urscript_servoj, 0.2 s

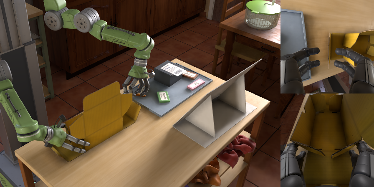R joints 11 8 50 22 84 -110 22, 559 -97 33, 2 76 -65, 100 -3 0, 126, tips 18 -79 144, 18 78 144, -18 72 147, -18 -72 147. L joints 18 2 84 1 56 -104 102, 577 252 88, 15 -37 -91, -5 -93 37, 36, tips 18 26 130, 18 -26 130, -18 -26 131, -18 26 131. Torso joints 745. Base. Camera 1498 -717 1068, -55 60 -59, 73 69 3
servoj([0.1916, 0.1406, 0.8729, 0.3804, 1.4736, -1.9195, 0.3783]) # right
rq_move(0) # right
set_thumb([0.018, -0.079, 0.144]) # right
set_index([0.018, 0.078, 0.144]) # right
set_middle([-0.018, 0.072, 0.147]) # right
set_ring([-0.018, -0.072, 0.147]) # right
servoj([0.3142, 0.0350, 1.4703, 0.0243, 0.9854, -1.8123, 1.7817]) # left
rq_move(182) # left
set_thumb([0.018, 0.026, 0.130]) # left
set_index([0.018, -0.026, 0.130]) # left
set_middle([-0.018, -0.026, 0.131]) # left
set_ring([-0.018, 0.026, 0.131]) # left
set_torso([0.745])
set_base([0.000, 0.000, 0.0000])

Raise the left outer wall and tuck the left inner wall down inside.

servoj([0.1914, 0.1413, 0.8726, 0.3799, 1.4734, -1.9194, 0.3794]) # right
set_thumb([0.018, -0.078, 0.144]) # right
set_index([0.018, 0.077, 0.145]) # right
set_middle([-0.018, 0.073, 0.147]) # right
set_ring([-0.018, -0.074, 0.146]) # right
servoj([0.3095, 0.0325, 1.4626, 0.0276, 0.9804, -1.8015, 1.7782]) # left
rq_move(191) # left
set_thumb([0.018, 0.023, 0.130]) # left
set_index([0.018, -0.022, 0.130]) # left
set_middle([-0.018, -0.022, 0.131]) # left
set_ring([-0.018, 0.022, 0.131]) # left
set_base([0.000, 0.000, 0.0002])
